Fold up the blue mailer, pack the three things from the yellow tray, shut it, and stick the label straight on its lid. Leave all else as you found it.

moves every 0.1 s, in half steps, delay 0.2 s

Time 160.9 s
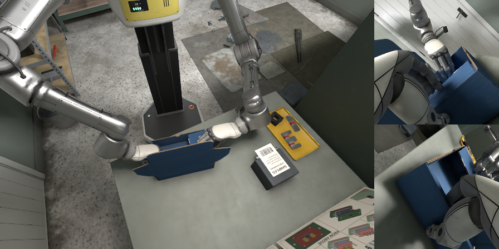C559 R457686314516593466590500544003t517539634i521560635m505557635r489554631e378571343 L508674327460586469587546518039t514479634i525426634m506422634r489426631e558642431

Rt494532485 L496506500506502481500t500493499i500503500m500502500r500502500
Rt494532485 L494506501507500478500t500493499m500502500r500502500
Rt495532485 L494504501507500478500t500494499m500502500r500502500
Rt495532485 L494506501508502480500t500493499i500502500
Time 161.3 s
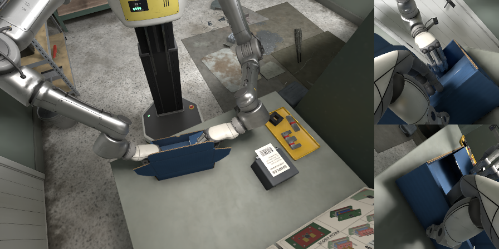C559 R457686314516593466590500544003t517539634i521560635m505557635r489554631e378570343 L508675327471592473592535519035t514477634i525428635m506424635r489428631e560640428

Rt495532485 L496508500509502479500t500493499m500502500r500502500
Rt495532485 L496508500508500477500t500493499
Rt495532485 L496510500508500477500t500493499i500502500
Rt495532485 L496512500508500477500t500493499m500501500r500501500
